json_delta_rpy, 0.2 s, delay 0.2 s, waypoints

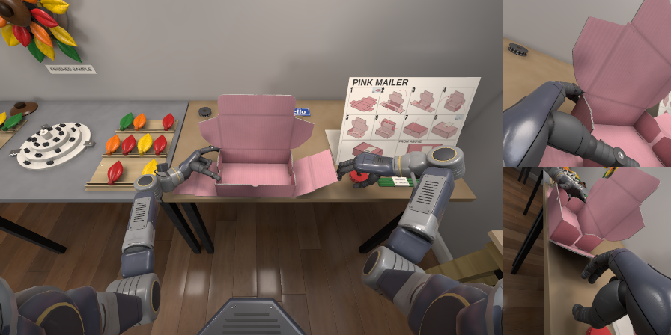R 497 -311 862, 13 25 -96, 45 85 28, 42, tips 15 19 124, 23 75 125, 6 75 125, -10 40 66, -22 39 60. L 573 108 852, 5 -95 -30, -99 1 -17, 96, tips 52 26 112, 23 -111 122, 4 -105 125, -10 -37 59, -22 -37 54. Base. Head 0 52. Camera 108 -1 1432, 61 0 -79, 0 -100 0

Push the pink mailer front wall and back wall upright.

{"right": {"position": {"x": -0.3, "y": 0.7, "z": 0.4}, "rotation": {"roll": -0.4, "pitch": -0.2, "yaw": 0.3}, "thumb": {"thumb_x": 0.1, "thumb_y": -0.2, "thumb_z": 0.0}, "index": {"index_x": 0.0, "index_y": 0.2, "index_z": 0.0}, "middle": {"middle_x": 0.0, "middle_y": 0.1, "middle_z": 0.0}, "ring": {"ring_x": 0.0, "ring_y": 0.0, "ring_z": -0.2}, "little": {"little_x": 1.1, "little_y": 0.0, "little_z": -0.5}}, "left": {"position": {"x": -6.0, "y": -2.0, "z": -6.0}, "rotation": {"roll": 0.6, "pitch": -1.3, "yaw": -0.5}, "thumb": {"thumb_x": -15.9, "thumb_y": 6.0, "thumb_z": 1.0}, "index": {"index_x": 0.1, "index_y": 2.2, "index_z": 0.9}, "middle": {"middle_x": 0.1, "middle_y": 0.2, "middle_z": 0.0}, "ring": {"ring_x": -0.1, "ring_y": 0.0, "ring_z": -0.1}, "little": {"little_x": 0.3, "little_y": 0.3, "little_z": 0.2}}, "base": {"forward": 0.0, "left": -0.3, "turn_left": 0.0}, "head": {"pan": 0.8, "tilt": -0.2}}
